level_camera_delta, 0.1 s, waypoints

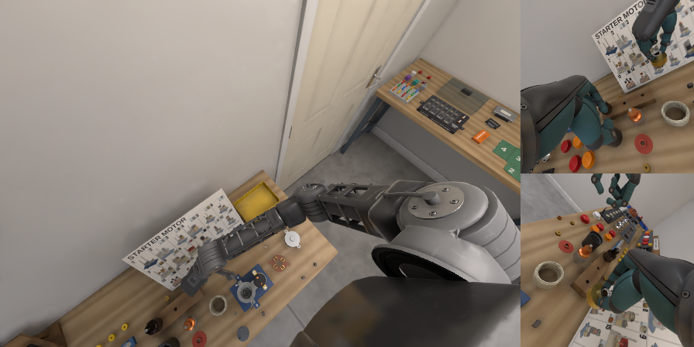R -225 842 -37, -12 99 10, -66 0 -75, 8, tips 15 30 124, 16 61 126, 7 45 66, -10 43 58. L -250 794 -253, 0 100 0, 75 0 -66, 6, tips 18 -32 107, 18 -62 108, 7 -44 74, -10 -40 66. Base. Camera 1027, 0 90 43, 100 0 0

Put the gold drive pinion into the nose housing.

R526438492500512500492t503527490i504473488m500500498r500500499 L500500500500500500501t500500500i499500500m500500500r500500499 B500500499
